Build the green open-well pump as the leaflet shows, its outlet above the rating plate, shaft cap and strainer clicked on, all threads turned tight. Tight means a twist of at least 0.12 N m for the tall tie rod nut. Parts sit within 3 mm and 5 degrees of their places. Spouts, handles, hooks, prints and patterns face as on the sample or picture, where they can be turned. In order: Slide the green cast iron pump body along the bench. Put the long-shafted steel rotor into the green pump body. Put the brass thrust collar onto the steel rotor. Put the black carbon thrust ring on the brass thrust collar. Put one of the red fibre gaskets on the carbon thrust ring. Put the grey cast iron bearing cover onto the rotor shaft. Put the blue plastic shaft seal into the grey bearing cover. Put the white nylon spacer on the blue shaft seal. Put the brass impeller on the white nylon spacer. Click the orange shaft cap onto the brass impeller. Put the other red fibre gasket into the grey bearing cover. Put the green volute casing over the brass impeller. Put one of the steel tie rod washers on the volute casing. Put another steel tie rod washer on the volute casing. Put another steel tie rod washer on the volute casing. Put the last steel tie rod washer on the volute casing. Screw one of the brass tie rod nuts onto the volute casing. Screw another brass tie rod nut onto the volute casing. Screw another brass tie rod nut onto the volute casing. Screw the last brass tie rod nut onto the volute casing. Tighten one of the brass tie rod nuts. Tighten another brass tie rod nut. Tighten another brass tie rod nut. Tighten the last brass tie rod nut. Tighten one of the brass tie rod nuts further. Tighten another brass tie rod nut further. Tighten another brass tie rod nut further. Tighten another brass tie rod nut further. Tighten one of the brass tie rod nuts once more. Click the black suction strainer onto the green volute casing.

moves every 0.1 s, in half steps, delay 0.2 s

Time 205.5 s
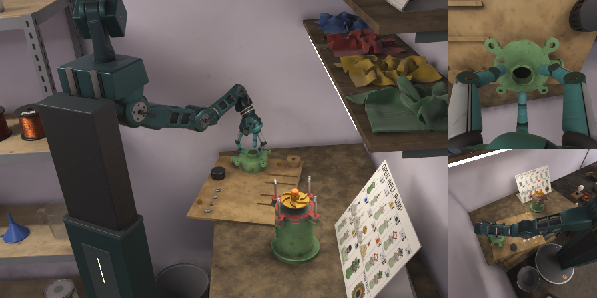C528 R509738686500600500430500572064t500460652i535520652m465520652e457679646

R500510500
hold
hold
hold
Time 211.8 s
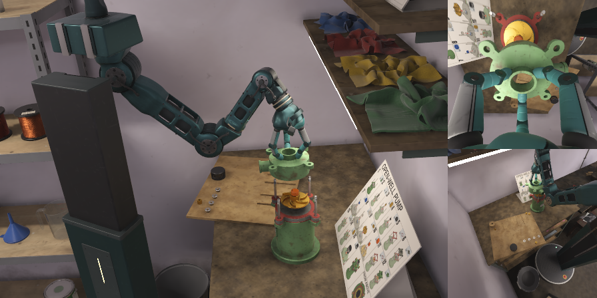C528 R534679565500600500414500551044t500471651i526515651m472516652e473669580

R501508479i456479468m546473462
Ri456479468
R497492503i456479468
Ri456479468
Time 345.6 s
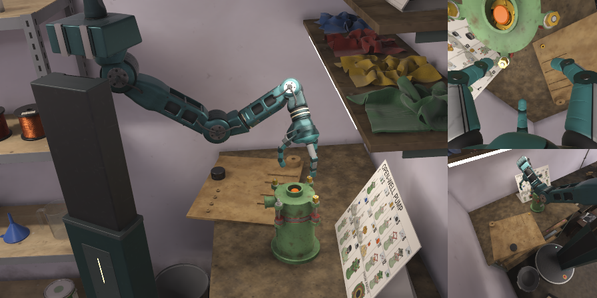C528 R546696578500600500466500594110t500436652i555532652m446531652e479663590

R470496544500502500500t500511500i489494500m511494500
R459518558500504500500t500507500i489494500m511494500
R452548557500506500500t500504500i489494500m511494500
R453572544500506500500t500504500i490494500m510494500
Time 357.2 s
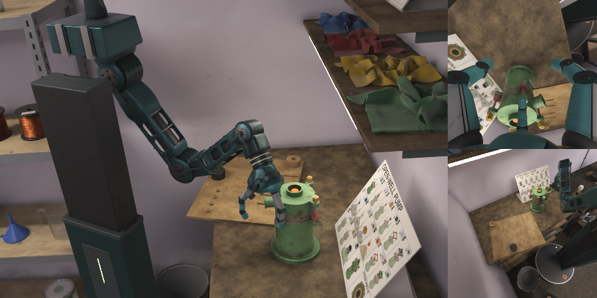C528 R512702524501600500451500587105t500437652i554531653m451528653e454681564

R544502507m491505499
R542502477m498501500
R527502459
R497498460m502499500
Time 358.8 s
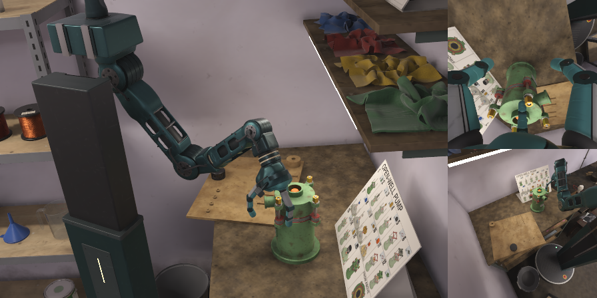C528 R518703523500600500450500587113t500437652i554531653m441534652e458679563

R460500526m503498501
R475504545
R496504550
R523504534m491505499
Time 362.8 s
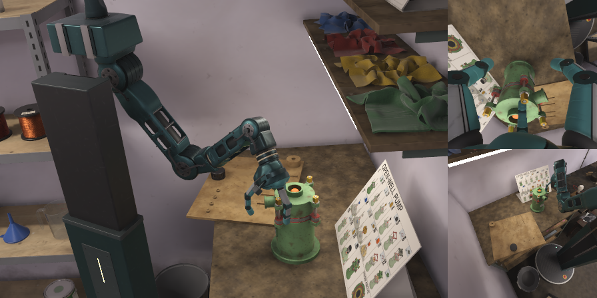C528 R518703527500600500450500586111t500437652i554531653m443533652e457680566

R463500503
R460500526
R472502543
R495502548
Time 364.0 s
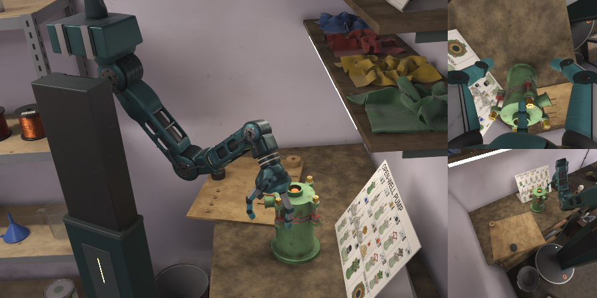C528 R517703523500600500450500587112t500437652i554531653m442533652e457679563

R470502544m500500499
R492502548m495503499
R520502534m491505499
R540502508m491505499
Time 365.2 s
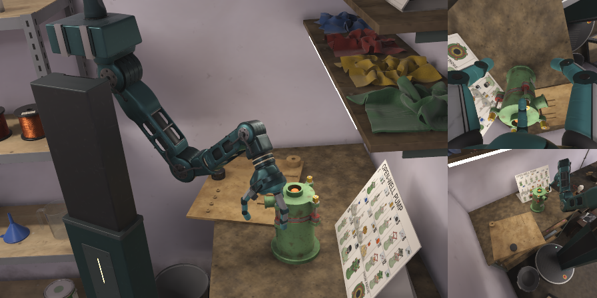C528 R513702522501600500451501587107t500437652i554531653m449530653e455680563

R524502532m493504499
R542500508m492504499
R540500477
R525502457
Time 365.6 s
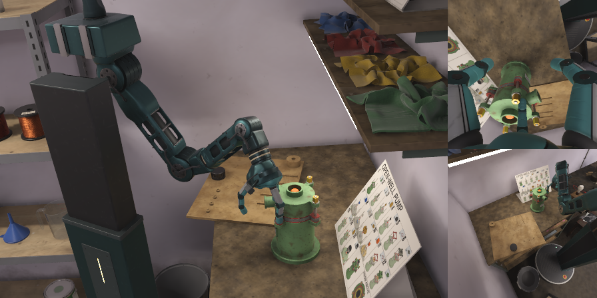C528 R514702530501600500450501587110t500436652i554531653m445531653e454682567

R497500458m501499500
R473498473
R459498502m502499500
R459500527m501499500
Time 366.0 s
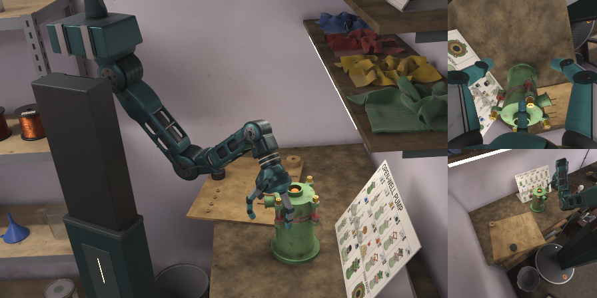C528 R516702522500600500450500587111t500437652i554531653m444532652e457679563

R475502545
R497502551
R526502534m494504500
R541502510
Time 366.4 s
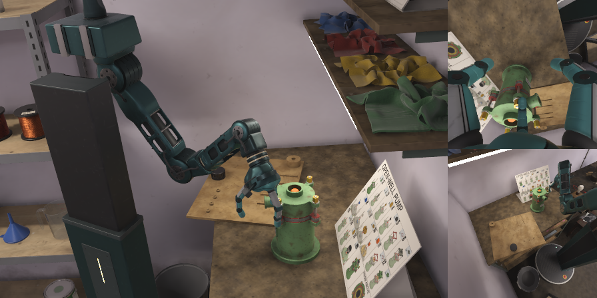C528 R510702527501600500450501587106t500437652i554531653m450529653e453682565

R531500497m499501500
hold
hold
hold
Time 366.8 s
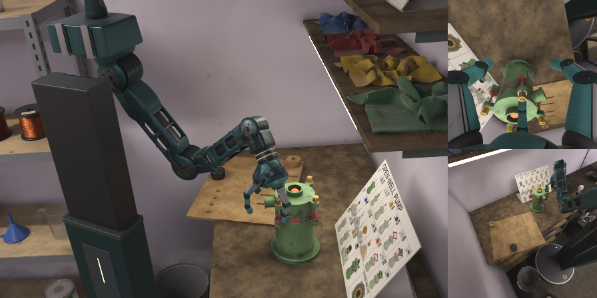C528 R517703530500600500450500587110t500437652i554531653m445532653e456681566

hold
Rm501499500
R503502497
R503502497
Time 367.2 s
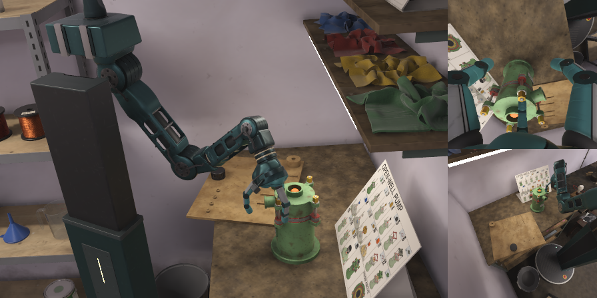C528 R516702530500600500450500587110t500437652i554531653m444532652e456681566

hold
hold
R503496503
R504492504
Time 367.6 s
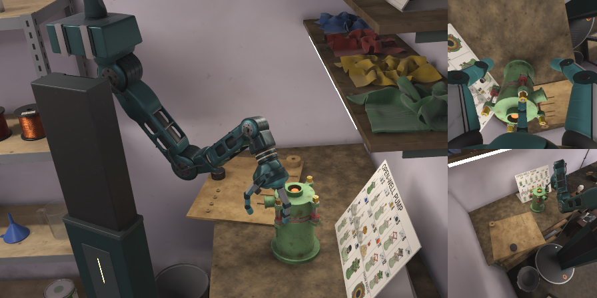C528 R517703529500600500450500587110t500437652i554531653m445532652e456681566

R504486501
R501480501
R500472500
R500470500
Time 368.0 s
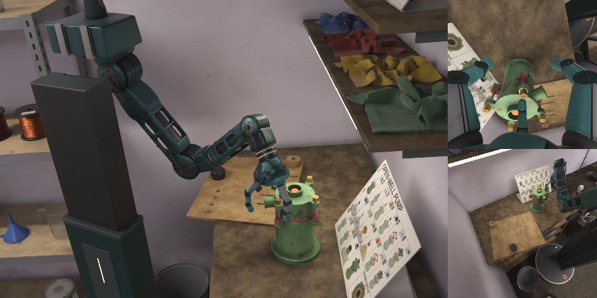C528 R517700530500600500450500587110t500437652i554531653m445532652e457680566

R500478500
hold
hold
hold
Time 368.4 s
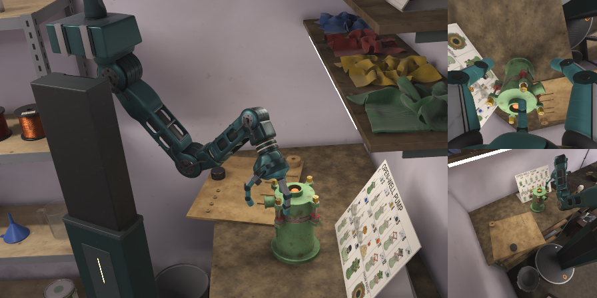C528 R517696530500600500450501587110t500437652i554531653m445532652e460678565

R513492504501494499500t500506500i495497500m505497500
R528486508503486497500t500511500i491495500m510494500
R550486515503478494500t500511500i490494500m511494500
R567492518501470493500t500507500i490494500m511494500
R579498522501466490500t500504500i490494500m510494500
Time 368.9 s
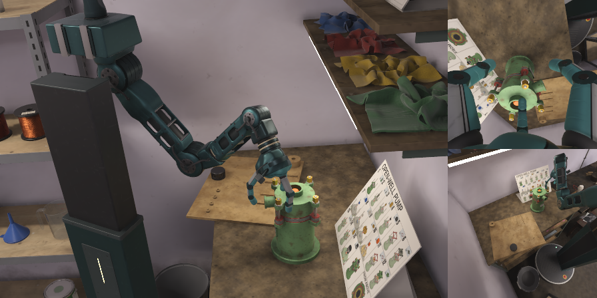C528 R520694531501600501446500584099t500442652i550529653m450529652e461677565

R581502524503464489500t500504500i490494500m510494500
R579506522503464489500t500508500i490494500m510494500
R575508521503466489500t500512500i489494500m510494500
R562518517501472490500t500512500i489494500m510494500
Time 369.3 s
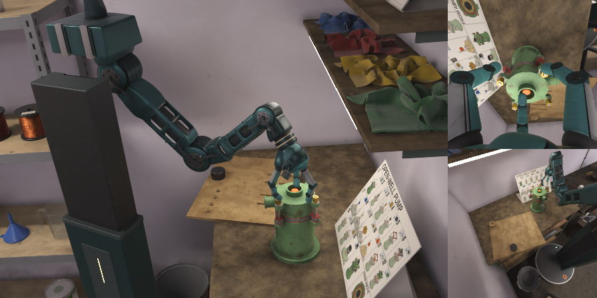C528 R535694535506600503428502569074t500450652i538522653m463522652e467672565

R547526513500480492500t500512500i489494500m510494500
R524534507500490494500t500512500i495497500m509495500
R507536501500496497500t500512500i495497500m505497500
R497526500t500502499i496498499m503498499
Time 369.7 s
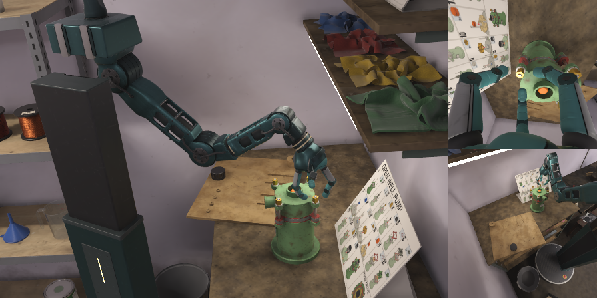C528 R550698539512599506415507552042t500467653i524514653m476514653e471669565

R497510500t500504498i490494497m508496497
Rt500501500i499500500m501500500
Rt500505499i497498498m504498498
Rt500508498i493496497m507496497
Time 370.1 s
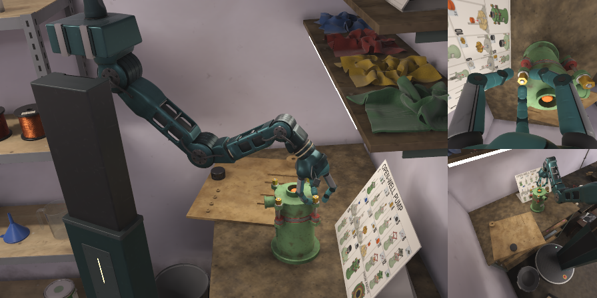C528 R550702539512599507415507552026t500475651i517510651m483510651e469670565

Rt500502501i502501501m498501501
Rt500500501i499500500m501500500
Rt500497502i506503503m494503503
Ri504502502m496502502
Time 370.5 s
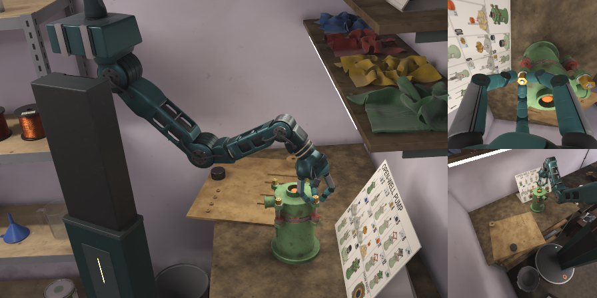C528 R550702539512599507415507552018t500481651i514508650m486508650e469670565

Ri503502501
Rt500503500i498499500m502499500
Rt500505500i495497500m505497500
Rt500505500
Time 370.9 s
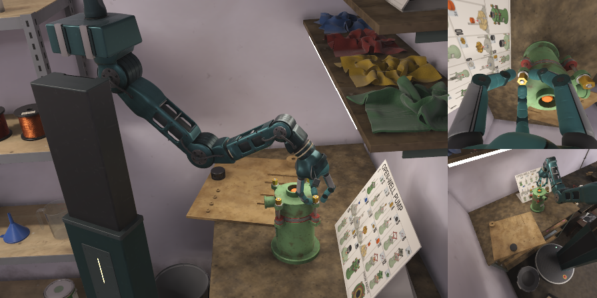C528 R550702539512599507415507552026t500479653i519511652m481511653e469670565

Rt500505500i495497500m505497500
Rt500505500i495497500m505497500
Rt500505500i495497500m505497500
Rt500507497i491495495m509495495
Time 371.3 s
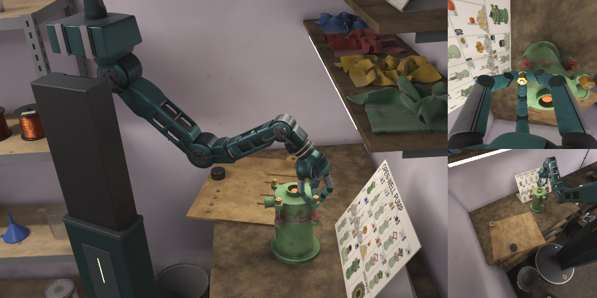C528 R550702539512599507415507552015t500484653i514508653m486508653e469670565

Rt500519488i475486481m525485481
R500502500500502500500t500529480i465480468m535480468
R500498500500516500500t500526483i468482473m532481473
R500498500500530500500t500528481i466480470m535480469
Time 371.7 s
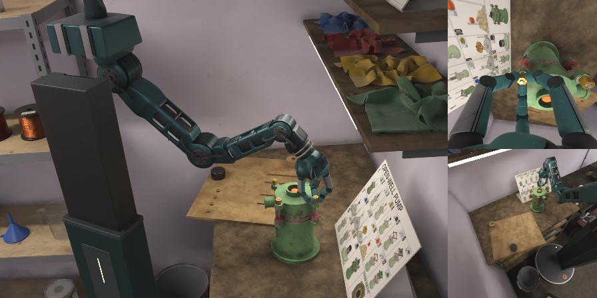C528 R550702539512599507415507552010t500487652i511506652m488507652e469670565

R500498500499538499500t500530479i464479467m536479466
R500496500499536499500i464479466m537479465
R500496500500528500500
R500498500500520500500
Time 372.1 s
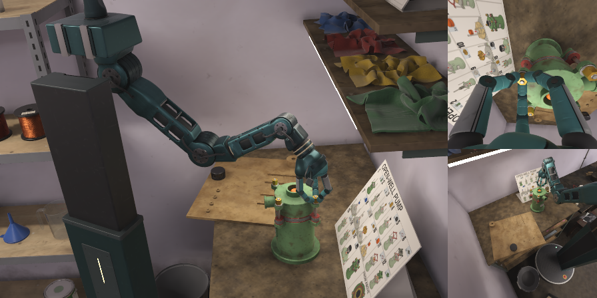C528 R550702539514599504427508568009t500487652i511506652m488507652e470670567

R500496500500514500500
R500496500500514500500
R500498500500514500500t500530478
R500496500499514499500
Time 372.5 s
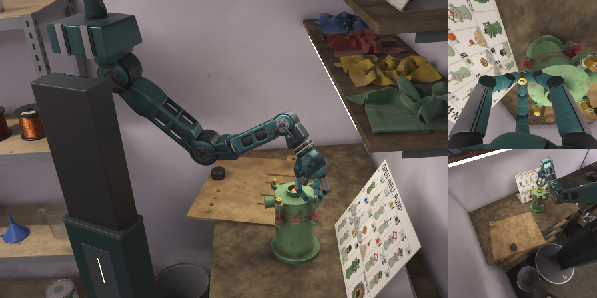C528 R550702539513599502437507578009t500487652i511506652m488507652e471670569

R500496500499522499500i463479465m537478464
R500496500500532500500t500531478i463479464m538478463
R500496500500528500500
R500496500500520500500
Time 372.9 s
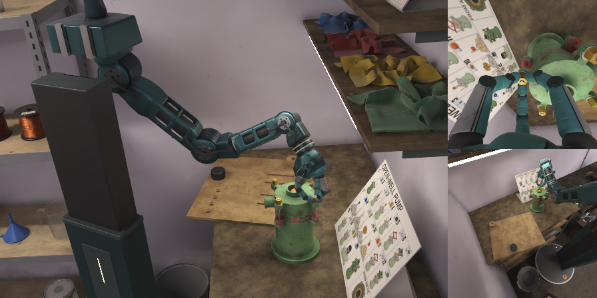C528 R550702539514599500448508585009t500487651i511506652m488507652e472669570

R500496500500516500500
R500496500501514499500
R500496500500514497500
R500496500499514499500
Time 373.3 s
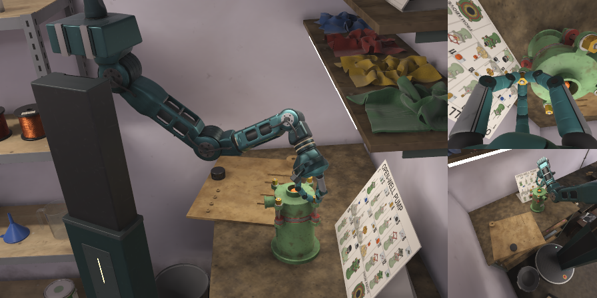C528 R550702540513599498461507592009t500487652i511507652m488507652e474667571

R500496500500516500500
R500500500500500500500
hold
hold
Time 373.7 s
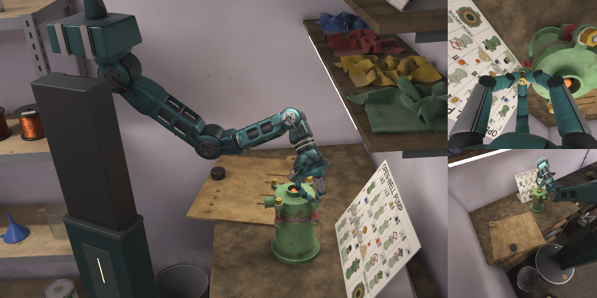C528 R550702540513599497466507594009t500487652i511507652m489507652e474667571

hold
hold
R500498500500494500500t500527482i466481471m534480470
R500498500497486500500t500512493i484491490m516491490
R500500500497482500500t500499500i500500501m500500501
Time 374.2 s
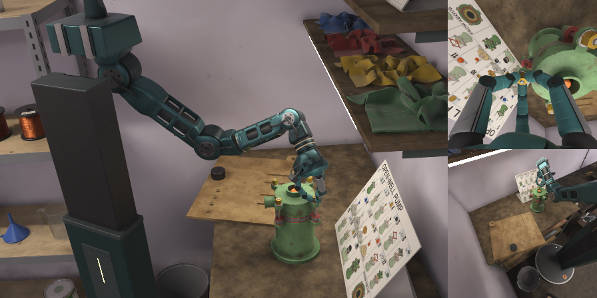C528 R550702540514599497465507593009t500487652i511506652m488507652e474667571

R500500500497482500500t500499500i501500500m499500500
R500500500497484500500t500499500i501500500m499501500
R500500500497488500500t500499499i501500499m499501499
R500486500500494500500t500496499i503502499m496502499
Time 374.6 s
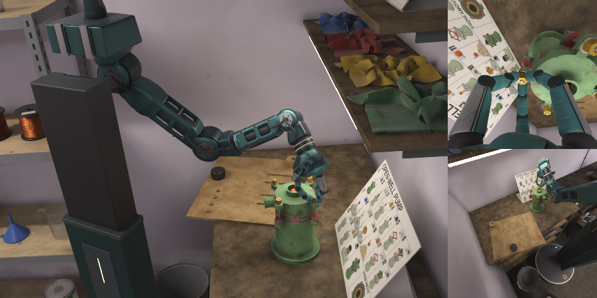C528 R550702540514599497453509588014t500485652i513508653m487508653e473668571

R497470500t500493500i506503499m494503499
R490460507t500495501i505503500m495503500
R480462520t500497501
R463472540501502501500
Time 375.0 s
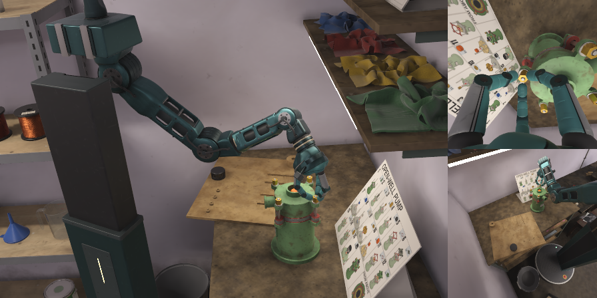C528 R550699540514599497449510586021t500481651i516509652m484510652e473668570

R445484558
R430494571503504500500
R424498577
R424506577503502500500
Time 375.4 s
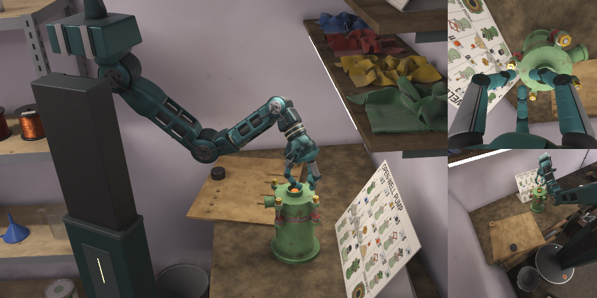C528 R543693547514599498450509586028t500478652i519511652m481511652e470672574

R431512572503502503500
R445522555503502503500
R463530537501502501500
R482538518
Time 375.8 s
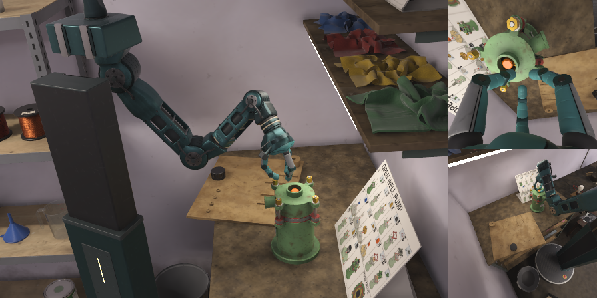C528 R527694562515599499452508587028t500478652i519511652m481511652e460681582

R496538507
R500526500
hold
hold
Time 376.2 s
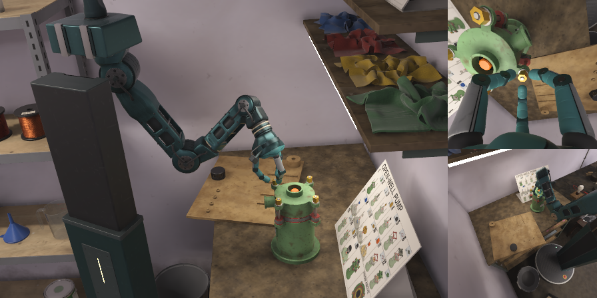C528 R522701567514599499453508588028t500478652i519511652m481511652e453685584

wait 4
Rt500505500i497498500m504498500
hold
Rt500505500i496498500m504498500
Rt500505500i496498500m504498500
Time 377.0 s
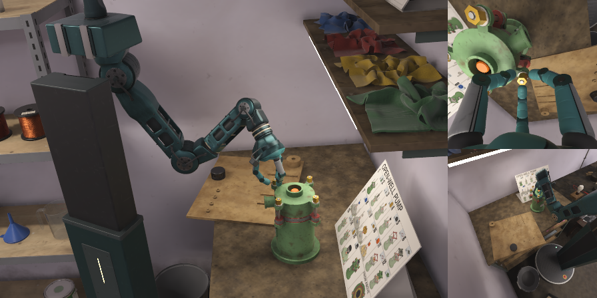C528 R522702567514599499453507588024t500481652i518510652m482510652e452685584

Rt500505500i496498500m504498500
Rt500501500i496498500m504498500
Rt500499500i496498500m500500501
Rt500502499i500500499m501499499
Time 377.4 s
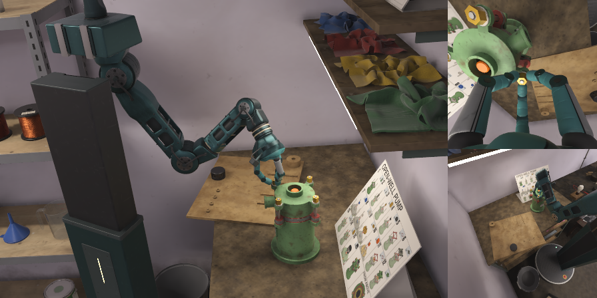C528 R522702567514599499453507588015t500485653i514508652m486508652e452685584

Rt500516492i484491490m518490489
Rt500526484i472484478m530482476
R500500500500508500500t500527483i471483477m531482475
R500498500500522500500
R500498503500532500500t500525484
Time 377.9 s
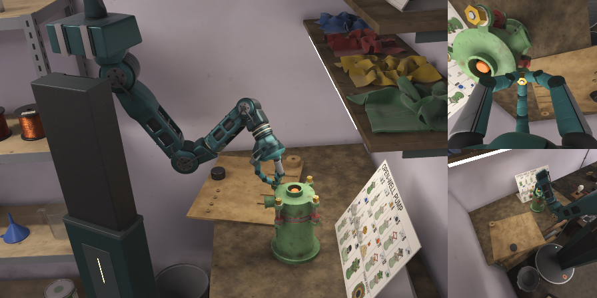C528 R522702567514599499452507588010t500487652i511507651m488507652e452685584

R500498503500536500500
R501498501500536500500
R501498501500536500500t500528481i468482473m533480471
R501498501500536500500t500525484i472483478m530482476
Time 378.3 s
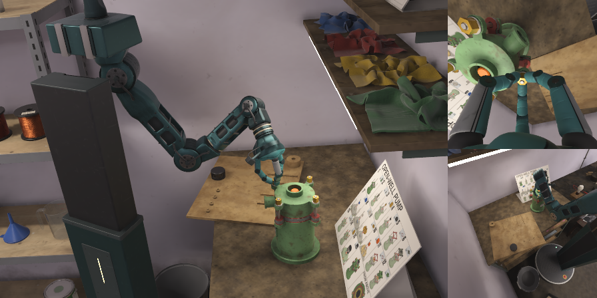C528 R522702567514599496474507596009t500487652i511506651m488507651e456683586

R501498501500536500500m530482476
R501498501500528500500m530482476
R500498500500514500500t500528481i468481473m533480471
Rt500531478i465480468m536479466
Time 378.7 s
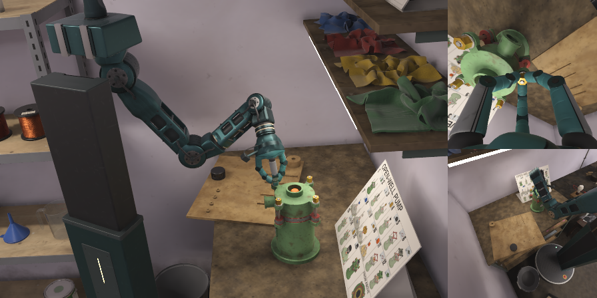C528 R522702567512599493499507600009t500487652i511506651m488507651e459681587

Rt500534475i462478464m539477461
Ri463478464
Rt500532477i465479467m537478465
Rt500527482i470482475m532481473
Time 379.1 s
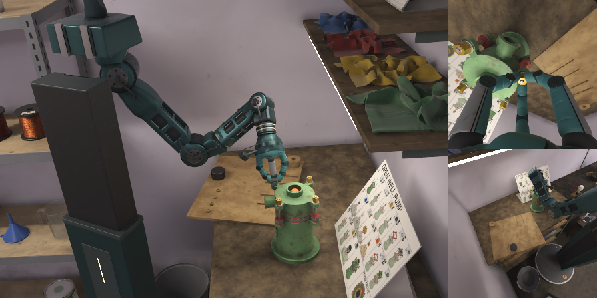C528 R522702567512599493502507600009t500488652i511506651m488507651e459681587

R500496500t500525484i472484478m529482476
Rm529482476
R500496500m530482476
Rt500527483i470482476m531481474
Rt500530480i467480472m535479469
Rt500525485i472484479m529482477
R500496500500498500500t500509496i490494494m511493494
R500496500500496500500t500499500i501500500m499500500
R500496500499494499500t500499500
R500498500t500499499i501500499m499501499
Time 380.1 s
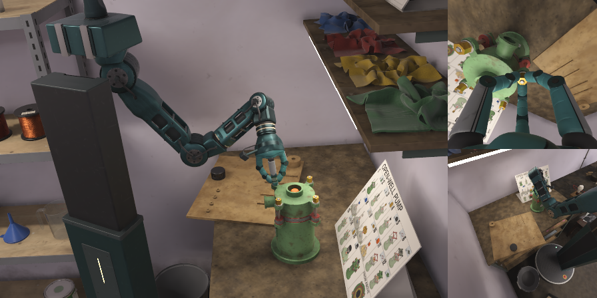C528 R522702567512599493501507600011t500487652i512507651m488507652e459681587

R500500500500496500500t500498499i501500499m498501499
R500498500500496500500t500494500i504502500m495503500
R497486500500498497500t500493500i506503500
R497474500499498496500t500495501i505503501m496502501
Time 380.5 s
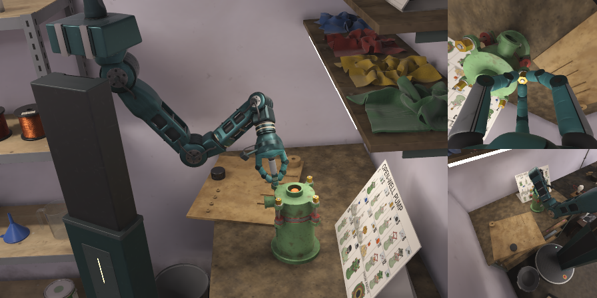C528 R522702567512599493498507600016t500484652i514508651m486508651e459681587

R503466500499494496500i502501501
R508468500497490497500
R517476500499480501500
R525486500497472506500
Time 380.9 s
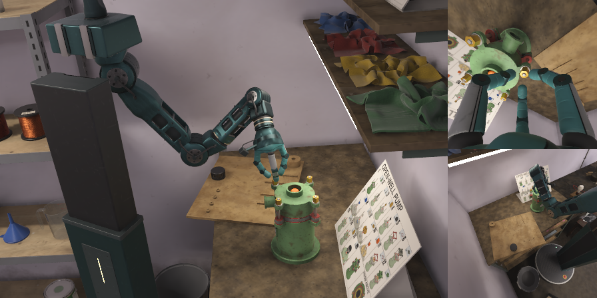C528 R523696567516599492495508600028t500478653i519511652m481511652e460681587

R530492498499468507500
R530494498499466507500
R530496498499464507500
R530498501497464506500
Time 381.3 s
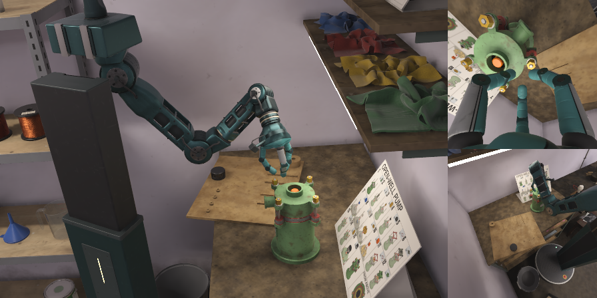C528 R528693567513599494475509596028t500477653i519511652m481511652e463678587

R531498500499464504500
R530500498500464506500
R531500497500464506500
R531502500500464506500
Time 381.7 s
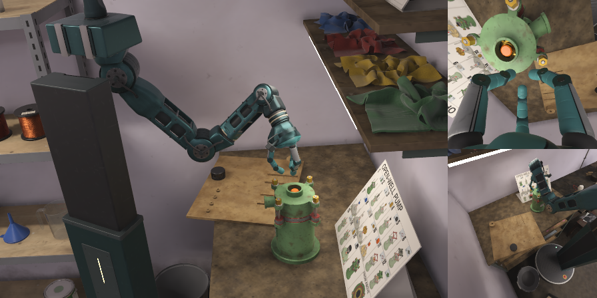C528 R534693567510599496450509586028t500477653i519511652m481511652e466676585

R531502500500466506500
R531502500500466506500
R531504500501464504500
R531504500501464504500
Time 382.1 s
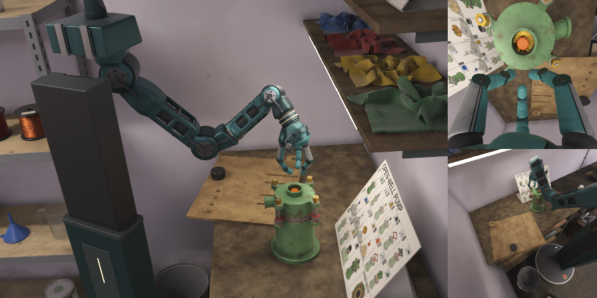C528 R541693567505600497430505571028t500477653i519511652m481511652e469673583

R530508498501466504500
R528510497501468504500
R523516500503474503500
R517522500501480501500
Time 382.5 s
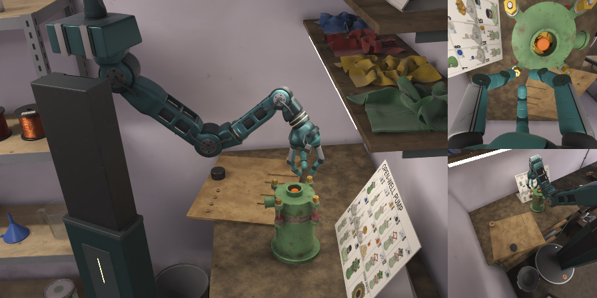C528 R547695567502600499414502551028t500477653i519511652m481511652e473670581

R508530500501490501500
R503534500500496500500
R499522501
R499508501
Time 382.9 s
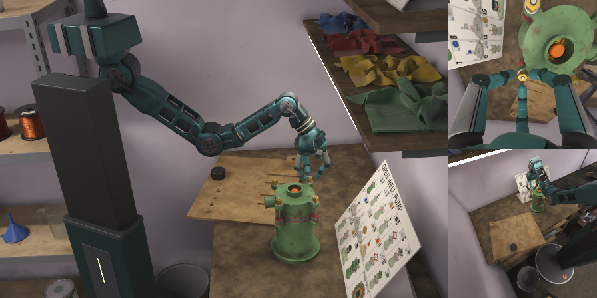C528 R550700567499600500408499540028t500477653i519511652m481511652e474668579

hold
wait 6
R499502499
hold
hold
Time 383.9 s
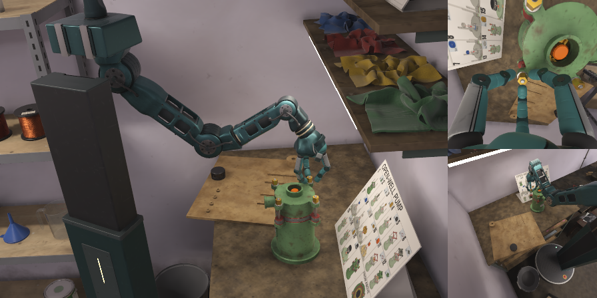C528 R550702567500600500408500540028t500477653i519511652m481511652e473670580

hold
Rt500506500i496498500m504498500
hold
Rt500506500i496498500m504498500
Rt500506500i496497500m504498500
Rt500506500i496498500m504498500
